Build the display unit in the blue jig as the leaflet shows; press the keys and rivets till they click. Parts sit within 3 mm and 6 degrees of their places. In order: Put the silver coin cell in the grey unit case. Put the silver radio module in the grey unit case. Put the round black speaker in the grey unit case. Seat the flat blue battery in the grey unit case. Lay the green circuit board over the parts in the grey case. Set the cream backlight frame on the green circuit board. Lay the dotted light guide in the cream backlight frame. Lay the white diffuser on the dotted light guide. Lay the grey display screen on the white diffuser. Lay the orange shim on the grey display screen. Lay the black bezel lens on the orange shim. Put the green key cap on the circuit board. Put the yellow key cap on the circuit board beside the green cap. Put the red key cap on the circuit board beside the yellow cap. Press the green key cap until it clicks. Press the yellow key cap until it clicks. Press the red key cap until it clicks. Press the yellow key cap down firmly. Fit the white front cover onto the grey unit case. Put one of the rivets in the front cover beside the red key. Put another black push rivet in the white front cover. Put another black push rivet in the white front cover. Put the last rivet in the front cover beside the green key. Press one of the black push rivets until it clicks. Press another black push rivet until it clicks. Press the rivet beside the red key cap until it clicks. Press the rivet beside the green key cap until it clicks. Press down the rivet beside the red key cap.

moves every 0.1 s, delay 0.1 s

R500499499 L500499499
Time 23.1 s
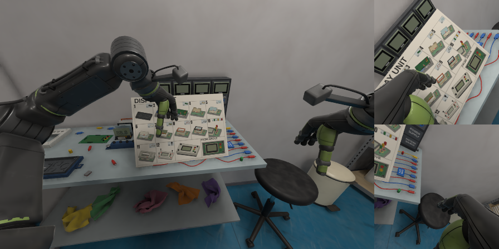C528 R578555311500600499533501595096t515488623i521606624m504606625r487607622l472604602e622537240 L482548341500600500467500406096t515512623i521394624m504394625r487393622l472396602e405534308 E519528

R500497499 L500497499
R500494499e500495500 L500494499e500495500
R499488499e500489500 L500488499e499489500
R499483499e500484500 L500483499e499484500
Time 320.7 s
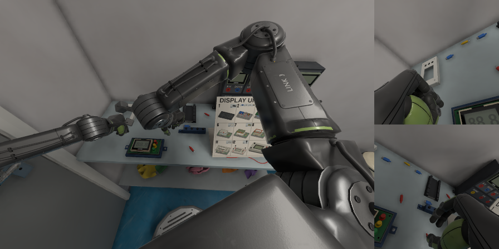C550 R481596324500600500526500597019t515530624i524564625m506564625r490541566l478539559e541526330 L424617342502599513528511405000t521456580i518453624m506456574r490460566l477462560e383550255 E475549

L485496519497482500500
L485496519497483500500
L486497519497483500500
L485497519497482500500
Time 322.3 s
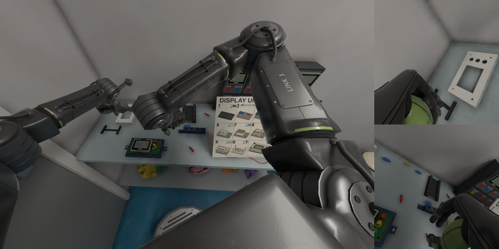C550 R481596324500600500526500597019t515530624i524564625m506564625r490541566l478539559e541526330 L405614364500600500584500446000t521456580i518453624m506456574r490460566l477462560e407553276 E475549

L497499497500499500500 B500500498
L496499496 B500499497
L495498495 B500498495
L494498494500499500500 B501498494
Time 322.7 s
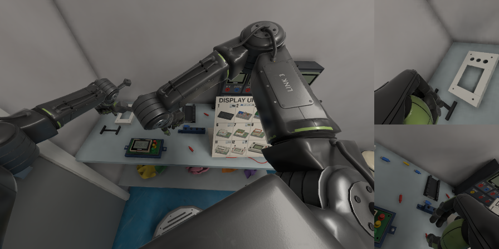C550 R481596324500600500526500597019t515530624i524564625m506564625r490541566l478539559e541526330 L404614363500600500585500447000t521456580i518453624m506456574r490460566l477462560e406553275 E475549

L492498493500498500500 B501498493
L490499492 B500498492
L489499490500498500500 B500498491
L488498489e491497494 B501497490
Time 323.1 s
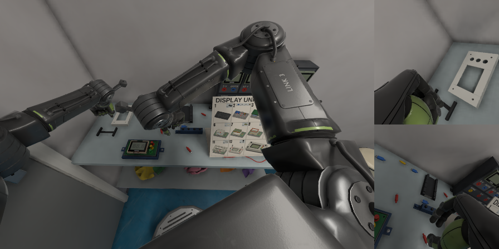C550 R481597324500600500526500597019t515530624i524564625m506564625r490541566l478539559e541526330 L399614360500600500586500449000t521456580i518453624m506456574r490460566l477462560e402552273 E475549

L486498488500498500500e490496493 B501496489
L485499488500497500500 B501496487
L485499486500497500500 B501496486
L483499485500497500500 B501496485
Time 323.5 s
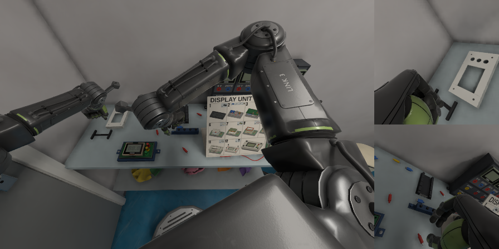C550 R481596324500600500526500597019t515530624i524564625m506564625r490541566l478539559e540526330 L393614356500600500588500452000t521456580i518453624m506456574r490460566l477462560e397551269 E475549

L482499484500496500500 B500496485
L481499482500496500500 B500495483
L480498480500497500500 B501495482
L480498480500497500500e485496485 B501495481
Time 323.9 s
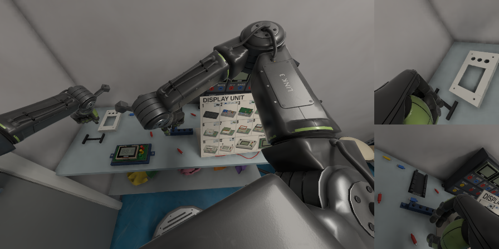C550 R481596324500600500526500597019t515530624i524564625m506564625r490541566l478539559e541526330 L384614348500600500590500457000t521456580i518453624m506456574r490460566l477462560e389551262 E475549

L479499480500496500500e487496485 B501495481
L479499479500495500500e487498484 B501494480
L479499477500495500500e487499483 B501494480
L479498476500496500500 B501494479
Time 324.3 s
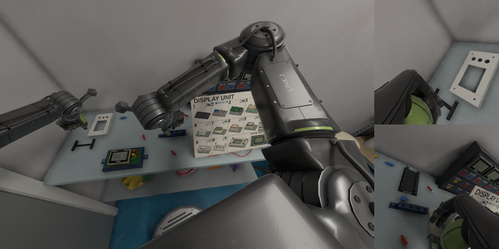C550 R481597324500600500526500597019t515530624i524564625m506564625r490541566l478539559e540526330 L376614340500600500593500463000t521456580i518453624m506456574r490460566l477462560e384549255 E475549

L478498475500496500500 B501494478
L477498474500495500500 B502493477
L478499474500495500500 B502493477
L479499473499495500500 B501494477
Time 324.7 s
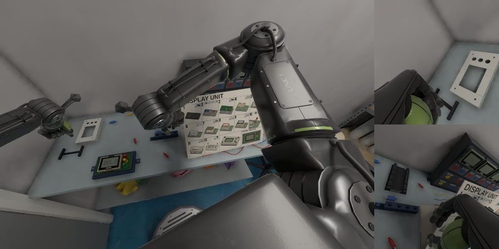C550 R481596324500600500526500597019t515530624i524564625m506564625r490541566l478539559e541526330 L364614328500600501595500470000t521456580i518453624m506456574r490460566l477462560e377549244 E475549

L479499472499495500500e490497478 B501494476
L478498470500495500500e490497476 B501493476
L479498470500495500500e491498475 B501493476
L480500470500495500500e492500476 B501493476
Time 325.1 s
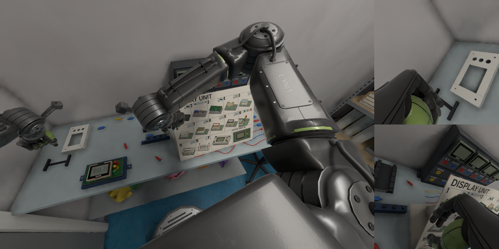C550 R481597324500600500526500597019t515530624i524564625m506564625r490541566l478539559e540527331 L355615316501600500597499477000t521456580i518453624m506456574r490460566l477462560e373549235 E475549

L480498470500495501500e493499476 B501493475
L481498469500495501500 B501493475
L482498468500495500500 B502493476
L482499468499495500500 B502493476
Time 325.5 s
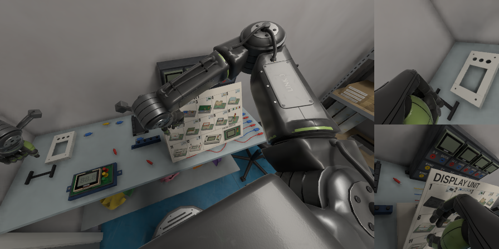C550 R481596324500600500526500597019t515530624i524564625m506564625r490541566l478539559e540526331 L346614303500600501599500484000t521456580i518453624m506456574r490460566l477462560e369548223 E475549

L482499469499495500500 B501493476
L484499469500496500500 B501493476
L485498467500496500500 B501493476
L486498468500495500500 B501494477
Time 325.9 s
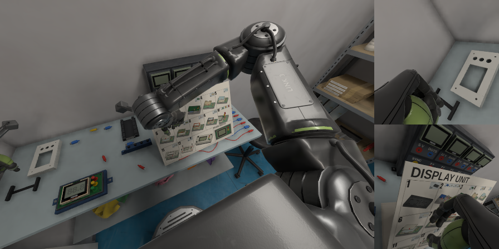C550 R481597324500600500526500597019t515530624i524564625m506564625r490541566l478539559e541527331 L337614287500600500600500492000t521456580i518453624m506456574r490460566l477462560e368549209 E475549

L486498469500495500500 B501494478
L487499470500495500500 B501494478
L488499471500496500500 B501494478
L489498471500496500500 B502494479
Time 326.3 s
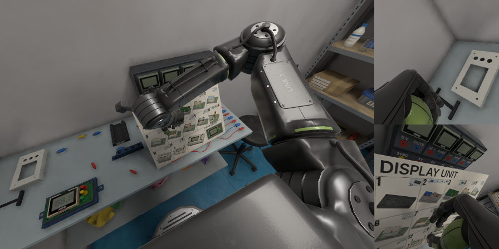C550 R481597324500600500526500597019t515530624i524564625m506564625r490541566l478539559e541527331 L331614274500600500600500499000t521456580i518453624m506456574r490460566l477462560e369550199 E475549

L490498471500496500500 B502494480
L491498472500496501500 B501494480
L491498473500496501500 B501494481
L492498474500496500500 B501495482
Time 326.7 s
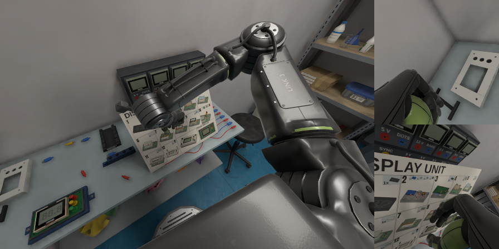C550 R481597325500600500526500597019t515530624i524564625m506564625r490541566l478539559e541527331 L326614262500600501600500505000t521456580i518453624m506456574r490460566l477462560e371550189 E475549

L493499475500496500500 B501495483
L493499477500497500500 B500495484
L494498478500497500500 B501496485
L496498480500497500500 B501496486
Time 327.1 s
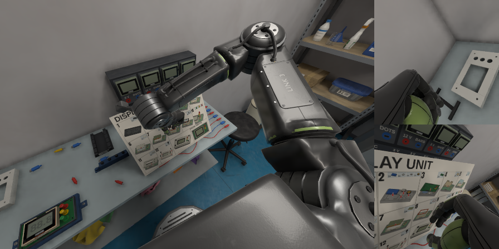C549 R481597325500600500526500597019t515530624i524564625m506564625r490541566l478539559e541527331 L322614252500600501599500511000t521456580i518453624m506456574r490460566l477462560e373551182 E475549

L496499481499497500500 B501496487
L496499482 B500497488
L497498483500498500500 B500497489
L498498485500498500500 B501497490
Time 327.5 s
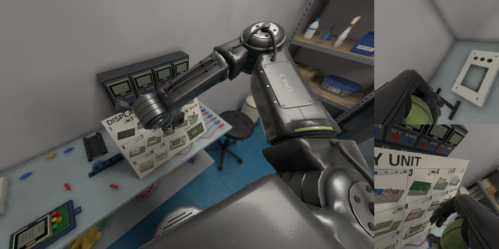C550 R481597325500600500526500597019t515530624i524564625m506564625r490541566l478539559e541527331 L320614244500600500599500514000t521456580i518453624m506456574r490460566l477462560e374551177 E475549

L499498487500498500500 B501498491
L498499490500498500500 B500498493
L498499491 B500498494
L500498492500499501500 B500499495
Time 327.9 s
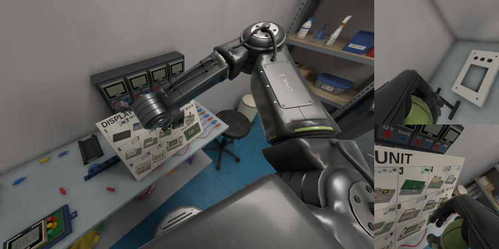C549 R481597325500600500526500597019t515530624i524564625m506564625r490541566l478539559e541527331 L319614239501600500599499517000t521456580i518453624m506456574r490460566l477462560e376551174 E475549

L501498494 B500499496
L500499496500499500500
B501500499
L501498500
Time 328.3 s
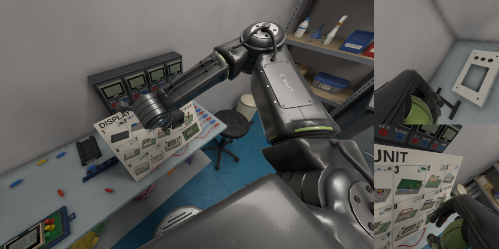C549 R481597325500600500526500597019t515530624i524564625m506564625r490541566l478539559e541527331 L319614237500600500598500518000t521456580i518453624m506456574r490460566l477462560e376551173 E475549

hold
hold
hold
E504500
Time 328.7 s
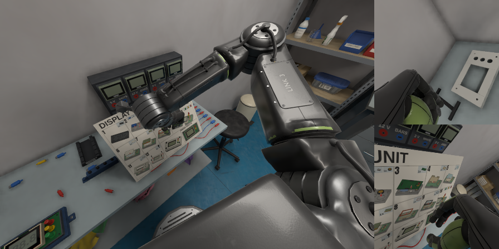C549 R481597325500600500526500597019t515530624i524564625m506564625r490541566l478539559e541527331 L319614237500600500598500518000t521456580i518453624m506456574r490460566l477462560e377551173 E475549

E519499
E545499
E577499
E608499
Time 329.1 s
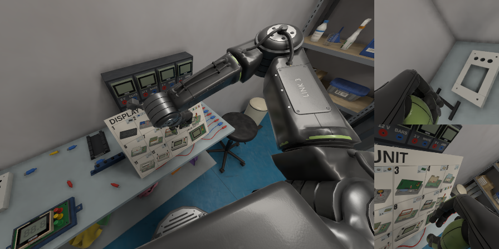C549 R492597326500600500537500593019t515530624i524564625m506564625r490541566l478539559e553527325 L321614258500600500600500507000t521456580i518453624m506456574r490460566l477462560e371551187 E482549

E632499
E647499
E653498
E648498
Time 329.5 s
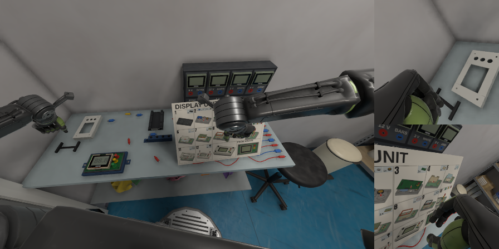C549 R554597309500600500586500551019t515530624i524564625m506564625r490541566l478539559e601527272 L376614360500600500583500444000t521456580i518453624m506456574r490460566l477462560e373551273 E519549

E633498
E610499
E579499
E546500
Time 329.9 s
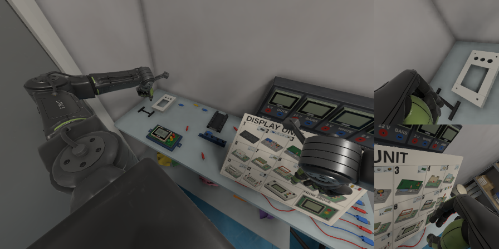C549 R587597271500600500600500501019t515530624i524564625m506564625r490541566l478539559e610527214 L459615403500600500544500410000t521456580i518453624m506456574r490460566l477462560e413551330 E549549

hold
hold
hold
hold
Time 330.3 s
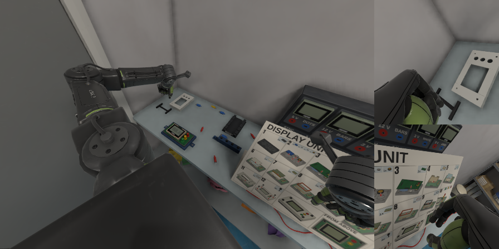C549 R590597264500600500600500494019t515530624i524564625m506564625r490541566l478539559e608527206 L472615405500600500537500407000t521456580i518453624m506456574r490460566l477462560e420551336 E553549

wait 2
Li499499500
Lt500500510i499489503m500500506
Lt498510531i500470505m499495525
Lt495536543i501454502m499470545l501499500
Lt495554532i504460499m500446543
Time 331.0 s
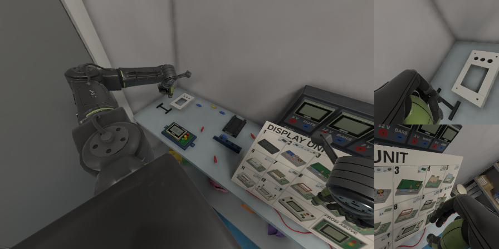C549 R590597264500600500600500494019t515530624i524564625m506564625r490541566l478539559e608527206 L472615405500600500537500407012t519465610i517425629m505451600r490460566l478462560e420551336 E553549

Lt497544514i504470495m501448525
Lt499525500i503484496m501463507l501500500
Lt499510497i504491497m501483500
Lt499505499
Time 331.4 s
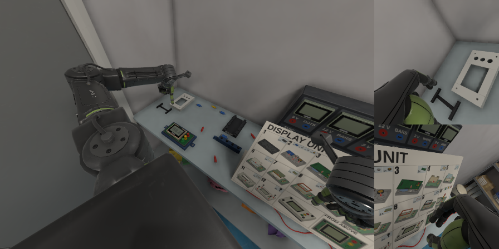C549 R590597264500600500600500494019t515530624i524564625m506564625r490541566l478539559e608527206 L472615405500600500537500407096t516510624i521397625m506396626r490460566l479461560e420551336 E553549

hold
Lt500501500i501497499
L502501502500498500500
L506504507500495500500
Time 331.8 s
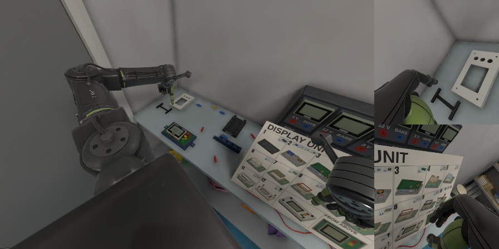C549 R590597264500600500600500494019t515530624i524564625m506564625r490541566l478539559e609527206 L472615406500600500538500407096t515513623i523397625m506394625r490460566l479461560e420551336 E553549

L511508513501491500500
L515511519501487501500
L517512522501485501500
L517513524501484500500
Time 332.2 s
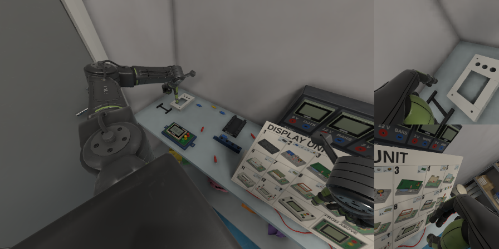C549 R590597264500600500600500494019t515530624i524564625m506564625r490541566l478539559e608527206 L478620414499600500554500416096t515512623i524396625m506394625r490460566l479461560e435552345 E553549

L517514524501484500500
L517513524501484501500
L517513523501485501500
L517513523501486501500
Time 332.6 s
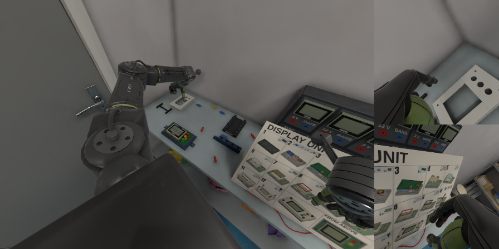C549 R590597264500600500600500494019t515530624i524564625m506564625r490541566l478539559e608527206 L486627425499600500573501432096t515512623i524396625m506394625r490460566l479461560e456556351 E553549

L514512519501490500500
L511510514
L505506508
hold
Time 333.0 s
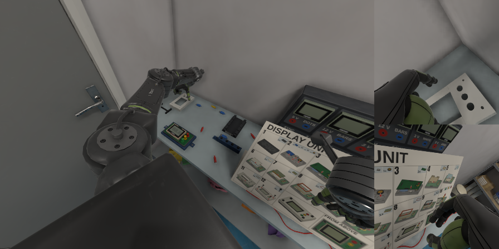C549 R590597264500600500600500494019t515530624i524564625m506564625r490541566l478539559e608527206 L491632432499600500579501439096t515512623i524396625m506394625r490460566l479461560e474562351 E553549

hold
hold
hold
hold
hold
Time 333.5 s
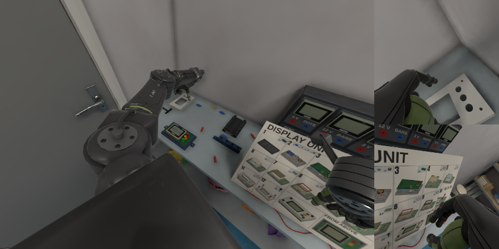C549 R590597264500600500600500494019t515530624i524564625m506564625r490541566l478539559e608527206 L491632432499600501579501438096t515512623i524396625m506394625r490460566l479461560e474562352 E553549

L500497497
hold
hold
hold
L500506499
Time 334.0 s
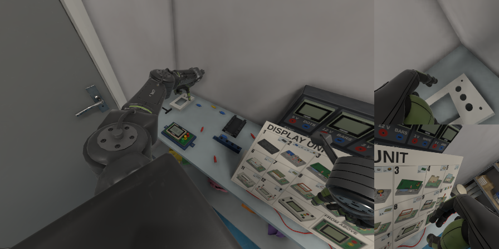C549 R590597264500600500600500494019t515530624i524564625m506564625r490541566l478539559e608527206 L491632432499600501579501438096t515512623i524396625m506394625r490460566l479461560e473562352 E553549

L500514499
L500518498
L499518498501500500500
L499514498
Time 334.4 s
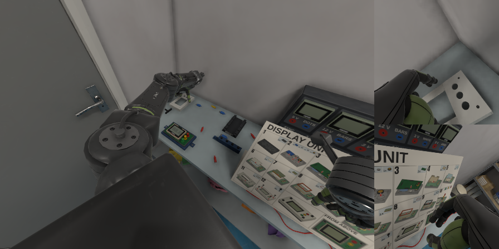C549 R590597264500600500600500494019t515530624i524564625m506564625r490541566l478539559e608527206 L491639432499600501579501438096t515512623i524396625m506394625r490460566l479461560e478567350 E553549

L499509498
L500504497
hold
hold
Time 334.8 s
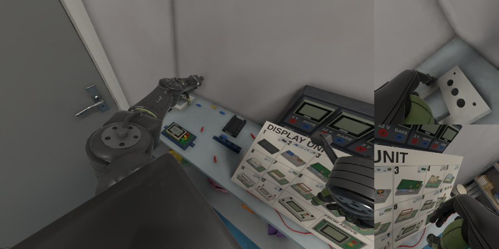C549 R590597264500600500600500494019t515530624i524564625m506564625r490541566l478539559e608527206 L491643433499600501579502439096t515513623i524394624m506394625r490460566l479461560e480569350 E553549

Li500501500m500505500
hold
Lm500505500
Lm500505500
Lm500505500
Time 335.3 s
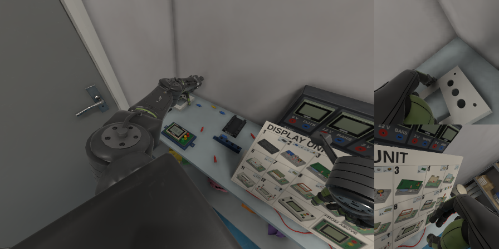C549 R590597264500600500600500494019t515530624i524564625m506564625r490541566l478539559e608527206 L491643433499600502579502439096t515514622i524396625m506401625r490460566l479461560e480569350 E553549

Lm500505500
Lt500494502i500502501m500501501
Lt500490503i500503501m500503500r500499498l500500498
Lr500500497
Lt500491503i500503501m500504500r500500497l501500497
Lt500490502i500504501m500506500r500500497
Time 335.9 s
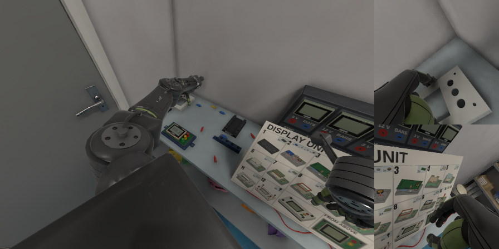C549 R590597264500600500600500494019t515530624i524564625m506564625r490541566l478539559e608527207 L491643433499600502579502439096t515512623i524396625m506400625r490460564l479461558e480569350 E553549

Lt500489503i500505502r500500497l501499498
hold
L499496499t500487504r500499498l500499498
L500493499
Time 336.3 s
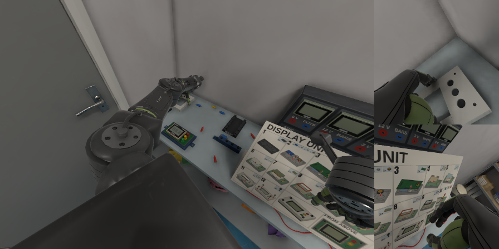C549 R590597264500600500600500494019t515530624i524564625m506564625r490541566l478539559e608527207 L491642433499600501579502438096t515512623i524397625m506401625r490460561l479460555e479569350 E553549

L500487498
L499482498t500486504i499506502m500508501r500499498l500499498
L499480497e494487504
L500483498t501484504i499507502m500509501r500499498e498489503
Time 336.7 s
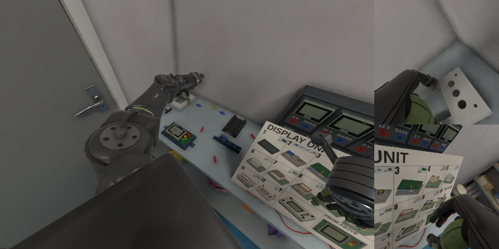C549 R590597264500600500600500494019t515530624i524564625m506564625r490541566l478539559e608527206 L491637432499600501579502439089t515506625i523401626m506404626r490459559l478459553e476565351 E553549

L500490498t500485503i500507501m500508500r500499498l500500499
L499496498t500489501i500506500m500506499l500500499
Lt500508497i501495498m500504499r500502508l500502507
Lt500511497i501496498m500505500
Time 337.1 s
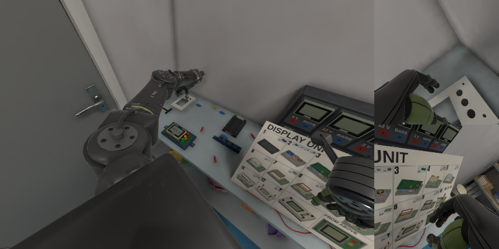C549 R590597264500600500600500494019t515530624i524564625m506564625r490541566l478539559e608527206 L491634432499600501579502439066t515491628i523408627m506413625r490458557l478459552e475562352 E553549

Lt500510497i501498498m500505500
Lt500500499i500503499m500505500
Li500504500m500505500
Lt500495500i500506500m500505500
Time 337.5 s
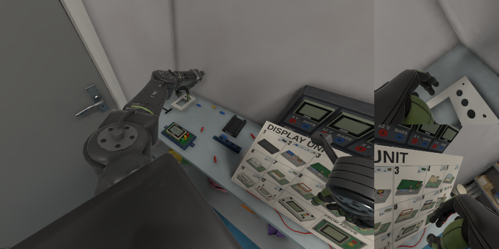C549 R590597264500600500600500494019t515530624i524564625m506564625r490541566l478539559e608527206 L491634432499600501579502438073t515500624i524406625m506419625r490460566l478461560e475563352 E553549

Lt500495500i500506500m500505500
Li500505500m500505500
Lt500495500i500506500m500505500
Lt500495500i500506500m500505500
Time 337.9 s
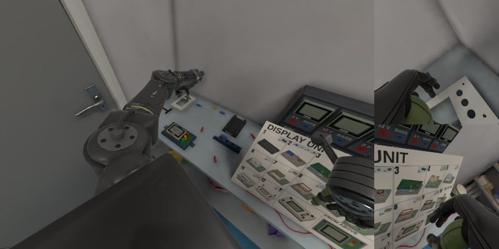C549 R590597264500600500600500494019t515530624i524564625m506564625r490541566l478539559e608527206 L491634432499600501579502438061t515495624i524413625m506425625r490460566l478461560e475563351 E553549

Lt500495500i500505500m500505500
Lt500495500i500505500m500505500
Lt500495500i500505500m500505500
Lt500495500i500505500m500505500
